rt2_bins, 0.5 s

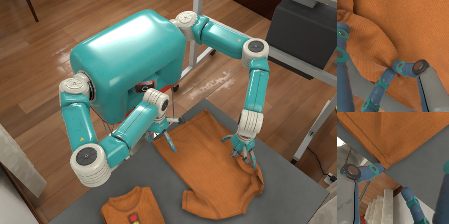R 294 -103 871, 0 0 -100, -1 -100 0, 40, tips 0 -26 123, 95 0 110, 0 27 123, -95 0 110. L 543 87 829, 1 -1 -100, -1 -100 1, 0, tips 0 8 122, 76 0 122, 0 -5 119, -76 0 122. Base. Camera 760 -471 1841, -43 39 -81, 68 74 0

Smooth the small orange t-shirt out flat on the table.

0 128 128 128 128 128 128 175 128 128 128 128 128 128 128 128 128 128 128 128 129 129 131 128 128 128 255 128 128 128 128 128 128 128 128 128 128 128 128 128 128 128
